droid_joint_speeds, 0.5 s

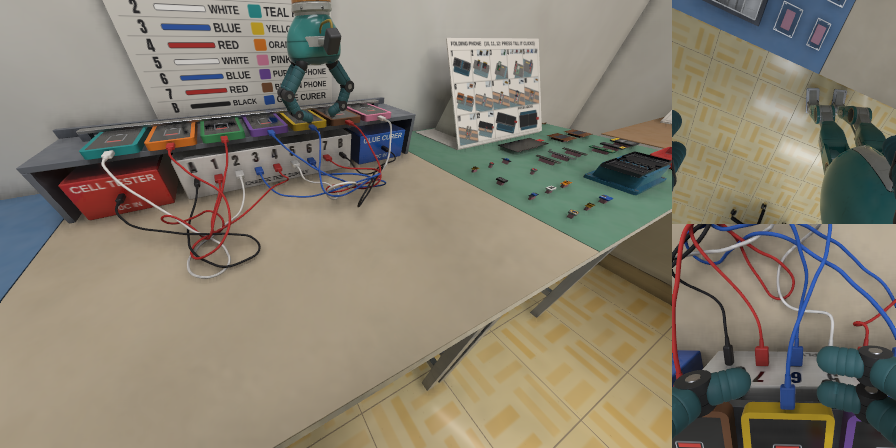R joints 64 64 -47 80 79 -97 -46, 515 -375 141, -1 -4 -100, 31 95 -4, 38, tips 0 -28 131, 12 27 132, -12 27 132. L joints -4 145 30 86 -36 100 -70, 346 331 491, 0 0 -100, 0 -100 0, 126, tips 0 75 145, 12 -74 147, -12 -74 147. Torso joints 488. Base. Head -46 39. Camera 168 -61 256, 54 -56 -63, -72 -70 0

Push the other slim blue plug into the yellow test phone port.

[0.52, 0.11, -0.20, 0.07, 0.36, -0.24, 0.22, 0.20, 0.000, -0.047, 0.024, 0.000, 0.041, 0.017, 0.000, 0.039, 0.018, 0.00, 0.00, 0.00, 0.00, 0.00, 0.00, 0.00, 0.00, 0.000, 0.000, 0.000, 0.000, 0.000, 0.000, 0.000, 0.000, 0.000, 0.000, 0.000, 0.000, 0.000, 0.00, 0.00]
